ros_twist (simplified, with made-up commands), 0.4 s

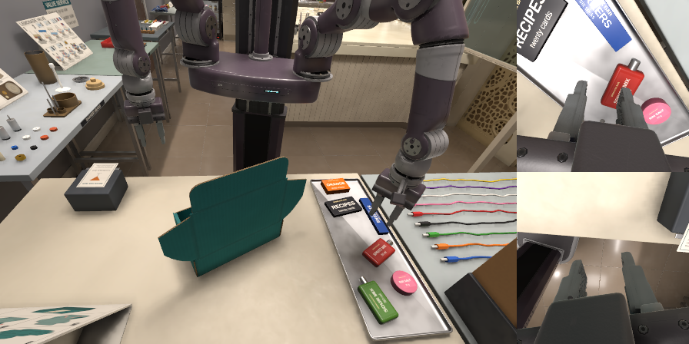R 315 -260 174, -1 0 -100, 50 -86 0, 42. L 413 418 107, 1 1 -100, 58 82 1, 36. Base. Camera 878 130 581, -76 -8 -64, -16 99 6

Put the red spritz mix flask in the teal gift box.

right_twist: {linear: {x: 0.000, y: 0.000, z: 0.000}, angular: {x: -0.01, y: 0.00, z: 0.00}}
right_gripper: {position: 0.042}
left_twist: {linear: {x: 0.000, y: 0.000, z: 0.000}, angular: {x: 0.00, y: 0.00, z: 0.00}}
left_gripper: {position: 0.036}
cmd_vel: {linear: {x: -0.009, y: 0.159}, angular: {z: -0.377}}
